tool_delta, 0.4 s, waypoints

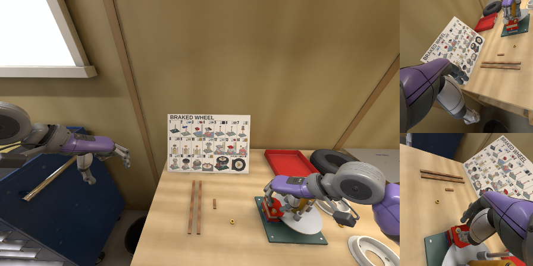R 253 436 239, 3 100 -2, -70 4 71, 19, tips 15 30 124, 24 64 126, 6 64 126, -10 40 66. L -263 306 268, 0 100 0, -72 0 -69, 75, tips 15 -2 125, 24 -92 126, 7 -92 126, -10 -40 66. Base. Head 1 33. Camera 1373, 0 54 84, 100 0 0

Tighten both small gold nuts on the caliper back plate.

R474523502500500492501t500500500i500500500m500501500r500500500 L500500500500500500499i500500500m500500500r500500499 B500500499 E501499
